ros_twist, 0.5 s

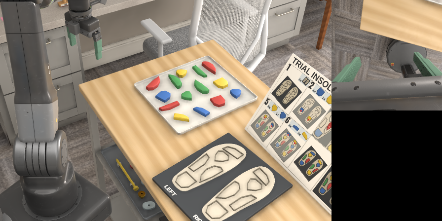R 443 236 240, 0 0 -100, 0 -100 0, 110. Base. Camera -354 -738 1102, 57 46 -68, 63 -78 1

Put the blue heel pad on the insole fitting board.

twist: {linear: {x: -0.001, y: 0.000, z: 0.000}, angular: {x: 0.00, y: 0.00, z: 0.00}}
gripper: {position: 0.110}
cmd_vel: {linear: {x: 0.078, y: 0.038}, angular: {z: -0.078}}
